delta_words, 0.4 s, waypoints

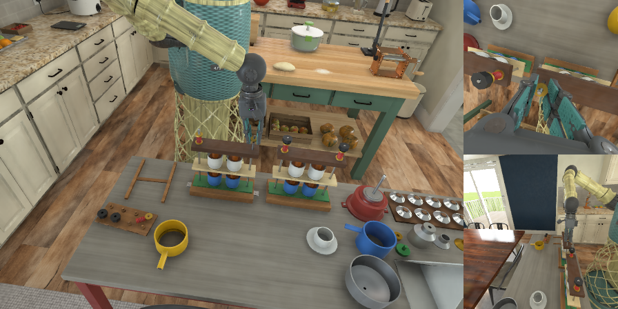R 113 545 724, 16 99 -3, -97 16 17, 21. Camera 1674, 5 66 75, 100 -7 0

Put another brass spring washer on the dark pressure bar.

R right 1 down 23 away 1 tipaway 1 tipleft 4 close 5
